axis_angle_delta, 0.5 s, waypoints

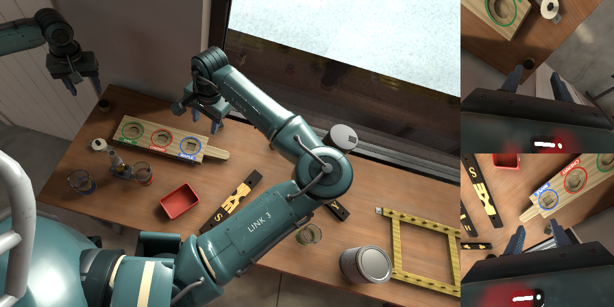R 454 -269 186, -1 -1 -100, 54 84 -1, 51. L 561 89 132, -1 0 -100, -28 96 1, 58. Base. Camera 65 -269 783, 45 -11 -89, 4 -99 14

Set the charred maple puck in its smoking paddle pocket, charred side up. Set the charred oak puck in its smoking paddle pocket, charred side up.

right position: 6.3 -2.9 -5.8; rotation: -0.01 -0.01 -1.00 26.4
left position: 3.1 -1.3 -6.9; rotation: -0.07 -0.09 0.99 3.6
base: 0.0 0.0 0.0
